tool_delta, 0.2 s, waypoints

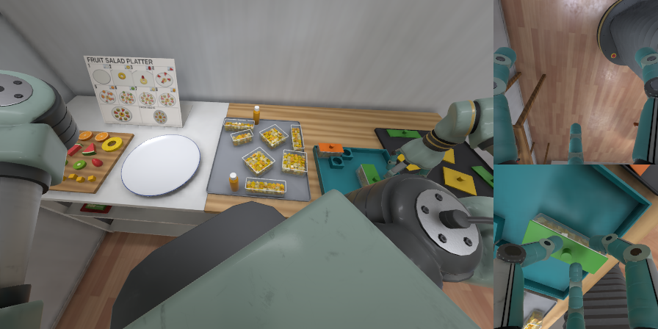R 506 479 304, -1 100 1, -8 1 -100, 37, tips 0 -26 146, 23 14 147, -23 13 146. L -469 310 -34, 0 100 0, 85 0 52, 142, tips 0 82 147, 71 -41 147, -71 -41 147. Base. Head -31 54. Camera 584, 0 81 58, 100 0 0

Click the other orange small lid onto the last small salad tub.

R561500510500500485501t500500500i501500499m500500500 L500500500500500500500 B500500500
